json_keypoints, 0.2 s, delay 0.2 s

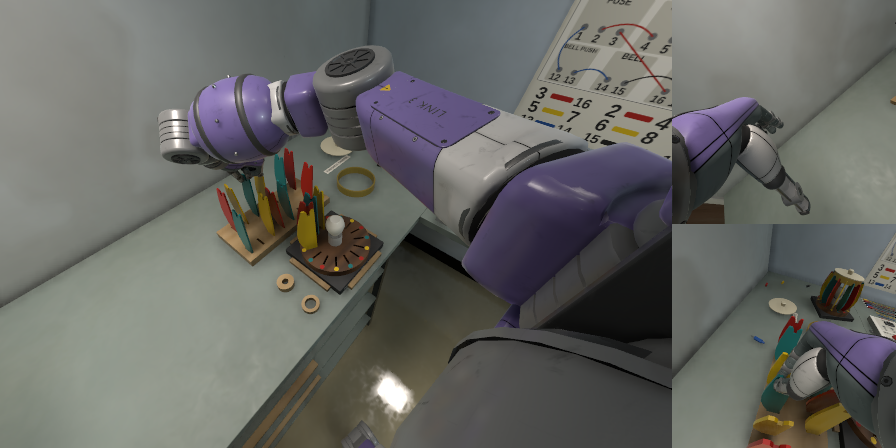R 643 -206 149, 33 4 -94, 5 -100 -2, 0, tips 15 39 124, 16 53 125, 7 43 73, -10 40 65. L 448 271 412, 0 0 -100, -100 0 0, 96, tips 15 12 123, 21 -106 124, 4 -106 125, -13 -107 122. Base. Head -41 49. Camera 115 -50 555, 49 -42 -76, -65 -76 0
{"right": {"points": [603.4, -210.3, 262.5, 642.9, -195.9, 149.7, 644.0, -215.9, 149.3], "thumb": [15.1, 39.2, 124.0], "index": [16.4, 53.0, 125.3], "middle": [6.6, 43.4, 73.1], "ring": [-10.1, 40.0, 64.8]}, "left": {"points": [447.8, 270.8, 531.8, 389.9, 270.8, 411.7, 505.9, 270.6, 411.8], "thumb": [15.1, 12.0, 123.1], "index": [21.1, -105.7, 124.2], "middle": [4.0, -106.2, 125.3], "ring": [-12.5, -106.9, 121.5]}, "base": [0.0, 0.0, 0.000], "head": [-0.711, 0.863]}

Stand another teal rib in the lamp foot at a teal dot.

{"right": {"points": [603.3, -211.8, 280.9, 642.8, -197.5, 168.0, 643.9, -217.4, 167.6], "thumb": [17.9, 61.0, 114.9], "index": [20.3, 31.6, 115.6], "middle": [6.6, 43.4, 68.9], "ring": [-10.1, 40.1, 60.5]}, "left": {"points": [447.7, 270.7, 531.9, 389.8, 270.7, 411.8, 505.8, 270.5, 411.9]}, "base": [-0.1, -0.2, 0.000]}
